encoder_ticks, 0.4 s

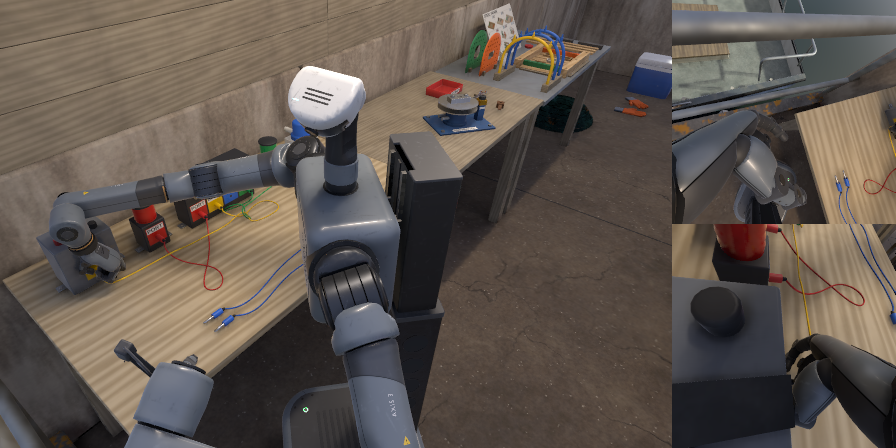R joints 62 34 -41 45 -128 100 10, 676 -249 39, 50 -11 -86, -86 -14 -49, 15, tips 16 25 106, 26 69 109, 6 44 75, -13 39 69. L joints -13 60 35 123 -83 100 -99, 362 267 241, -12 -85 -52, -57 -37 73, 48, tips 17 -2 124, 28 -90 125, 6 -44 75, -13 -40 66. Torso joints 627. Base. Camera 170 715 898, -12 -78 -61, -99 15 0
2750,2439,1585,2561,592,3186,2166,15,16,25,106,26,69,109,6,44,75,-13,39,69,1897,2727,2448,3447,1104,3181,920,48,17,-2,124,28,-90,125,6,-44,75,-13,-40,66,627,0,0,2048

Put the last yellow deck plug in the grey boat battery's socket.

2730,2488,1595,2683,623,3247,2223,27,22,12,108,27,74,109,6,44,75,-13,40,67,1897,2727,2449,3448,1104,3181,921,49,17,-3,124,27,-91,125,6,-44,75,-13,-40,66,627,0,0,2048
